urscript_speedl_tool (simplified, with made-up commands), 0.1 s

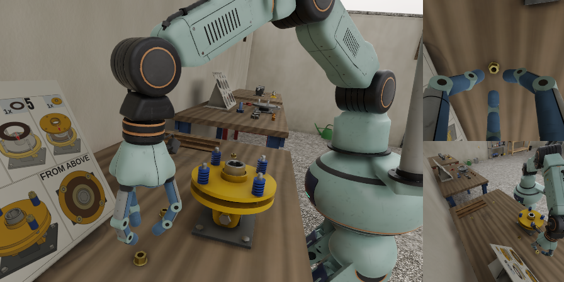R -86 259 354, 1 100 0, 63 0 -78, 31, tips 0 -24 146, 20 12 146, -21 12 146. Base. Camera 1145, 3 28 96, 99 -11 0

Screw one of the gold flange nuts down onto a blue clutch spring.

speedl(in_tool([-0.004, 0.003, 0.031, 0.00, 0.00, 0.17]), a=5)
rq_move(198)
set_thumb([0.000, 0.000, 0.000])
set_index([0.000, 0.000, 0.000])
set_middle([0.000, 0.000, 0.000])
set_base([0.000, 0.000, 0.00])
